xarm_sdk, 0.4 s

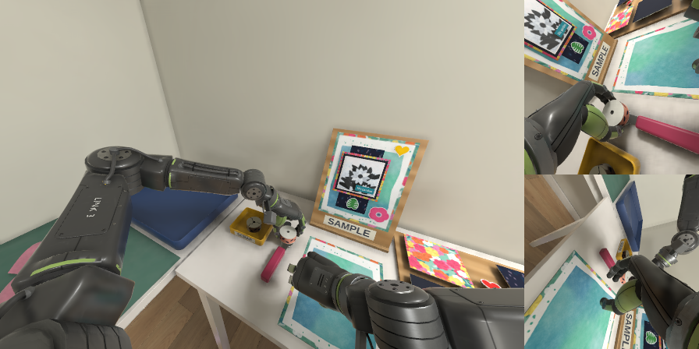R 343 41 75, 49 -3 -87, 7 100 0, 42, tips 15 18 125, 24 75 126, 6 75 125, -10 41 66, -21 39 59. L 485 152 45, 1 0 -100, -65 76 -1, 47, tips 15 -15 124, 24 -77 126, 7 -76 125, -10 -43 56, -22 -42 51. Base. Camera 102 44 495, 76 40 -51, 47 -88 0
right.set_servo_cartesian([342.8, 41.0, 74.7, 179.9, 29.4, 175.8])
right.set_gripper_position(375)
right.move_thumb(15.3, 18.0, 124.5)
right.move_index(23.9, 75.2, 125.5)
right.move_middle(6.2, 75.4, 125.1)
right.move_ring(-10.0, 40.7, 65.7)
right.move_little(-21.2, 39.4, 59.4)
left.set_servo_cartesian([484.6, 151.7, 45.0, -179.4, 0.4, -139.3])
left.set_gripper_position(420)
left.move_thumb(15.1, -14.5, 124.4)
left.move_index(24.1, -77.4, 125.7)
left.move_middle(6.7, -76.3, 125.4)
left.move_ring(-10.1, -42.6, 55.7)
left.move_little(-21.8, -41.6, 50.8)
base.move(0.0, 0.0, 0.0)

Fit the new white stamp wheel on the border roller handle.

right.set_servo_cartesian([342.7, 40.9, 74.9, 179.9, 29.4, 175.8])
right.set_gripper_position(379)
right.move_thumb(14.6, 17.7, 124.7)
right.move_index(23.9, 76.0, 125.7)
right.move_middle(6.1, 75.5, 125.1)
right.move_ring(-10.0, 40.6, 65.3)
right.move_little(-20.9, 39.4, 59.3)
left.set_servo_cartesian([484.3, 150.9, 42.4, -179.3, 0.5, -139.3])
left.set_gripper_position(291)
left.move_thumb(16.0, -26.1, 122.6)
left.move_index(23.5, -71.4, 125.1)
left.move_middle(6.6, -70.8, 124.1)
left.move_ring(-10.6, -42.2, 55.8)
left.move_little(-21.4, -41.6, 50.8)
base.move(-0.2, -0.1, 0.0)
